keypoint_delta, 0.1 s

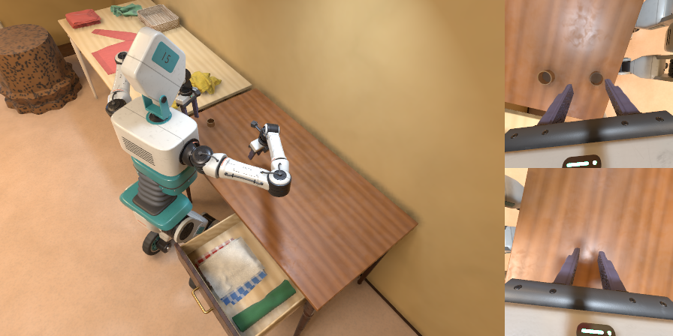R 52 1237 1116, -24 93 29, 78 1 63, 40. L -281 1206 1332, 7 99 -8, -49 -3 -87, 70. Base. Camera 2118, 3 77 64, 100 -3 0

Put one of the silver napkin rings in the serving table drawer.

R493498501499500498507500502 L502503502507502503498498508 B500500500
